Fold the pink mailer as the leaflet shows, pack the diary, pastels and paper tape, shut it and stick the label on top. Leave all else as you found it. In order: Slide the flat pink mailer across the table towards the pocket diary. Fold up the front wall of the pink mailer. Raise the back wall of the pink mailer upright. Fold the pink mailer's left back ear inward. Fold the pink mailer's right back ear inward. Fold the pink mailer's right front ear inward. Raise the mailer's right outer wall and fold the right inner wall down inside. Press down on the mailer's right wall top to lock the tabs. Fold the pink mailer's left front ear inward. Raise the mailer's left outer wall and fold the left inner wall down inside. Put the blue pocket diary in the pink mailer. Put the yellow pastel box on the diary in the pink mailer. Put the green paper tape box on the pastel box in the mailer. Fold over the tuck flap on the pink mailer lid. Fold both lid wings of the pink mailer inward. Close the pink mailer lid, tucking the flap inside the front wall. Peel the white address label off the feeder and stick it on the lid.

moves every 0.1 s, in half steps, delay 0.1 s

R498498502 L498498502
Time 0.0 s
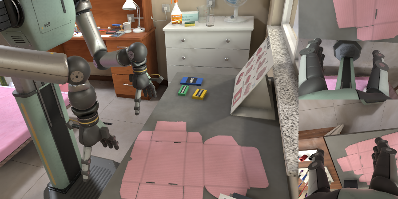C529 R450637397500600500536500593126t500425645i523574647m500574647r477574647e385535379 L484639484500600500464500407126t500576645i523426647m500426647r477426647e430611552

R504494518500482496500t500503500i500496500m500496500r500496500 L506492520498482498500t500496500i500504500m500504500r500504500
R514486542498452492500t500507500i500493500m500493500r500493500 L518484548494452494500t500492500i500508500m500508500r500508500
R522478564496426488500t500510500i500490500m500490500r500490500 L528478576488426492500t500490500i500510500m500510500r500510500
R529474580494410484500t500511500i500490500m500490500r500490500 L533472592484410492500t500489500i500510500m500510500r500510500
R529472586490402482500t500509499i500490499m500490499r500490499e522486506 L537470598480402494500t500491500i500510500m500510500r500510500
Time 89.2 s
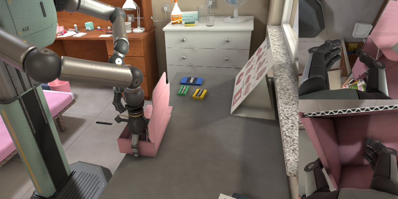C529 R478666445500600500527500596086t500447645i523550647m500552646r477551646e420561415 L459662512514592463594476477040t500530645i523473647m500472647r477472647e448568610

Rr500499501 L534494500502502500500
L540496492502502502500
L544496484500500504500
Ri500500501m500497501 L542496482502502506500
L538496478504502508500
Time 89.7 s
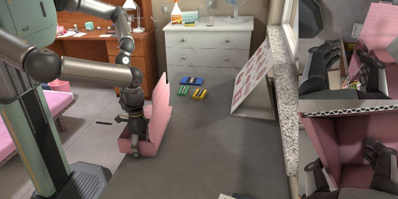C529 R478666445500600500527500596086t500448645i523550647m500552646r477551647e420561415 L468661511513592464595478476040t500530645i523473647m500472647r477472647e451567607

Ri500501501 L534496470504502510500
L526496464504502514500
L520496460506502514500
Rm500496500 L512494458510502514500e536496428
L504494458514502516500
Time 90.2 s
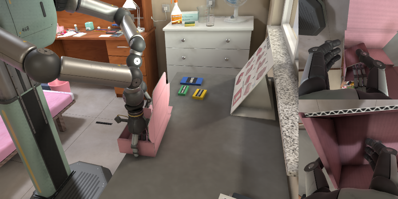C529 R478666445500600500527500596086t500448645i523550647m500552647r477551647e420561414 L477660503502594467596489474039t500529645i523473647m500472647r477472647e458568595

L496494460516502514500
L492494460516502512500
Ri500501501 L488494462516502508500
L482496464516502504500
Ri500502501 L478498470514502500500
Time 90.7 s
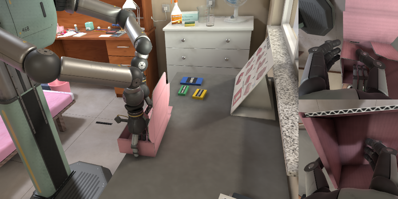C529 R478666445500600500526500596085t500448645i523550647m500550646r477551647e420561414 L476658493490598481596504472039t500529645i523473647m500472647r477472647e465567574

Rm500498501 L474500476512500498500
Rm500499501r500498500 L472500480510500494500e508486456
L470500484508500492500e508482466
L472500490506500490500
L474502496504500490500
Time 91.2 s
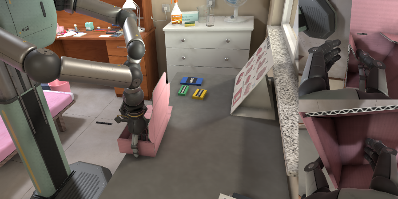C529 R478666445500600500526500596085t500448645i523551647m500550647r477551647e420561414 L469658487493599491596504472040t500530645i523473647m500472647r477472647e467564562

L480502498
L492500498500500498500t500499500
Ri500501500
Rm500499500 L498500500
hold
L498484500500508500500t500501500i500496500m500496500r500497500e508482496
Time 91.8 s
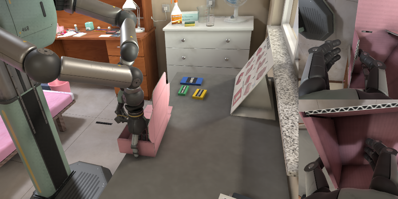C529 R478666445500600500526500596085t500448645i523551647m500550646r477551646e420561414 L465659486498600493596500472041t500531645i523473647m500472647r477472647e467565561

L496458500500518498500t500505499i500492500m500493500r500493500e520452494
Ri500501501m500500501r500498501 L496446502500522498500t500510499i500489500m500490500r500490500e524436494
L494452504500520498500t500513499i500489500m500490500r500489500e518446498
L486470514490496488500t500510500e506478534
L472492534474458472500t500504500i500496500
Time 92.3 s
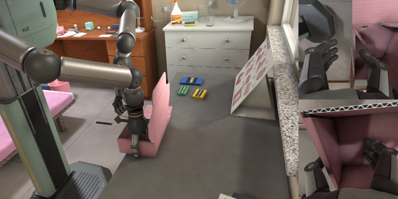C529 R478666445500600500526500596085t500448645i523551646m500551646r477551646e420561414 L464649486499600493591498459058t500539645i523463647m500463647r477463647e471554560

Ri500500501 L468502544466446468500
L478502536470462476500t500499500
L486504526478476484500
Ri500500501 L488506520480482486500
L488504518480484486500e466528570
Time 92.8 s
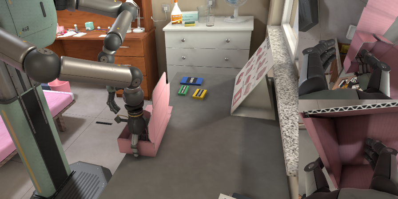C529 R478666445500600499527501596085t500448645i523551647m500550647r477551647e420561414 L459649495526593473596472495066t500543645i523459647m500460647r477459647e467560581

L488504520480484486500e454534578
L488504522480484486500e451530580
L490508524484490486500
L494512524488498488500
Rm500501501 L500512524490502488500e478498536
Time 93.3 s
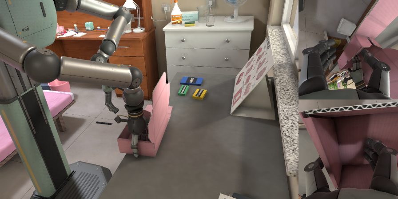C529 R478666445500600499527500596085t500448645i523551647m500550647r477551647e420561414 L456650500542583463591461514066t500543645i523459647m500460647r477459647e456566600

L500512524490502486500e476510528
L500512526490502486500e474518522
L500512524490502486500e474522520
L500528536486504482500e456534528
L502552560482506474500e438544536
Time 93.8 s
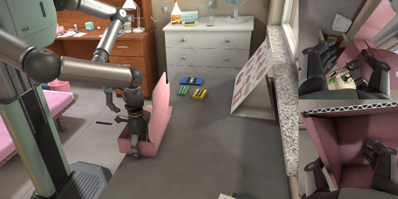C529 R478666445500600499527500596085t500447645i523551647m500550647r477551647e420561414 L456653507550574455586452516066t500543645i523459647m500460647r477459647e450569608

Rm500501500 L506564568480506470500e446542524
L508570556480506472500e456546504
L512572534480504476500e456556490
Rm500502500 L516580522482500482500e458562474
Rr500499500 L516578514486500486500
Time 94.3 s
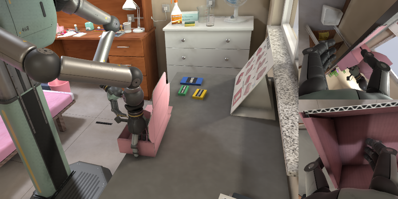C529 R478666445500600499527500596085t500447645i523551647m500550647r477551647e420561415 L459672522563550440573436523066t500543645i523459647m500460647r477459647e434585610

L516564506490500490500
Ri500500501 L512542504494500494500
Ri500499500
L502502500
hold
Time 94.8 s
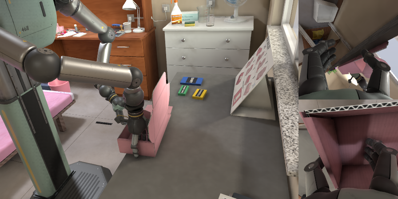C529 R478666445500600500527500596085t500447645i523551647m500551646r477551646e420561415 L462684524565541437569433527066t500543645i523459647m500460647r477459647e430592605

Rm500502501
L518500496
L550502488500498500500
L564502484
Rm500503501 L558500486
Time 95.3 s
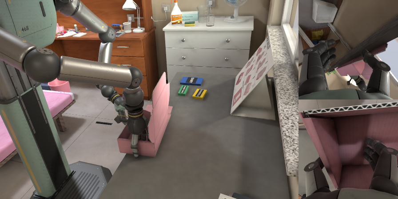C529 R478666445500600499527501596085t500447645i523551646m500551646r477551646e420561415 L467684523566541437569433528066t500543645i523459647m500460647r477459647e432591604

L538486490502500502500
Ri500499501r500499501 L514462494506498502500e526470516
L502440498508498504500e528454530
L498424496506500506500e526440542
L496418492516508506500
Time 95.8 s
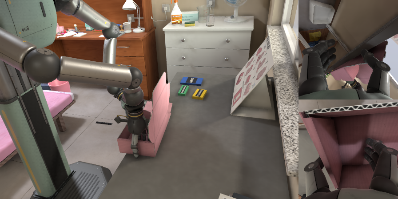C529 R478666445501600499527500596086t500447645i523551646m500551647r477551647e420561414 L476677520566545440570433527065t500543645i523459647m500460647r477459647e438585606

Rr500498501 L494418484532522502500
L496426478542536496500
L496436476546544494500
L498448476548552492500
L502456476548560490500
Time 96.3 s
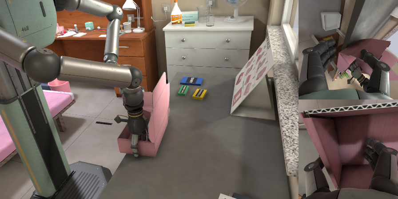C529 R478666445501600499527501596085t500448645i523551647m500550647r477551647e420561414 L474658517553562442571430490065t500542645i523459647m500460647r477459647e445564617

L510464474544568488500e542434486
L516470474540574486500e546440472
L520476470536578486500e548450460
Rm500504500 L524484466528576488500e548460450
Rr500499500 L528492464520576488500e546470444
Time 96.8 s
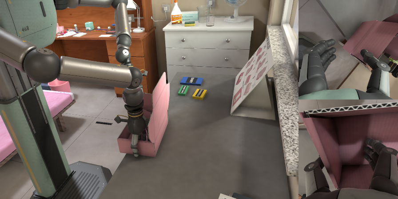C529 R478666445501600499526500596085t500448645i523551647m500550647r477551647e420561414 L476648510526579445534439429064t500542645i523459647m500460647r477459647e455547613

L528496460514572486500t500501501e544476438
Ri500498501 L522502460506560490500t500502501
L516504458498544496500
L510514460494530500500
L504524462490518502500t500505500
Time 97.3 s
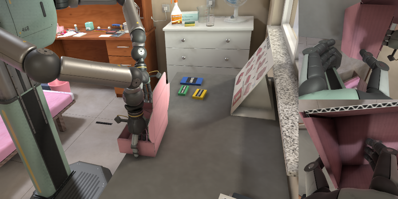C529 R478666445500600499526500596085t500448645i523551647m500551647r477551647e420561414 L482648500501583444481445419062t500540645i523459647m500460647r477459647e465542599

L498534466486510506500
L496536472484504506500t500504500
L494534478486502506500t500503500
L494530484488500504500
L496520488494500502500t500501500
